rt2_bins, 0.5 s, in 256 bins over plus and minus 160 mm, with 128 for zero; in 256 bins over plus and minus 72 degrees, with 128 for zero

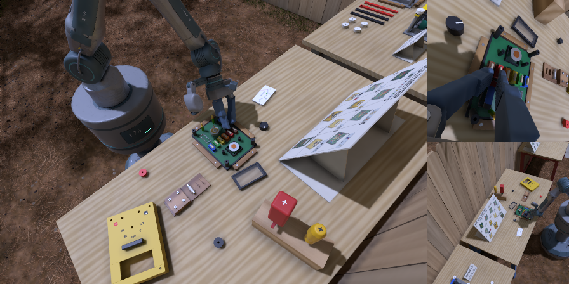R 484 254 41, 59 -21 -78, 4 -96 29, 11. Base. Camera 892 -25 697, -49 25 -84, 62 78 -13

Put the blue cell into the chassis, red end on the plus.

0 128 128 121 128 128 128 255 128 128 128
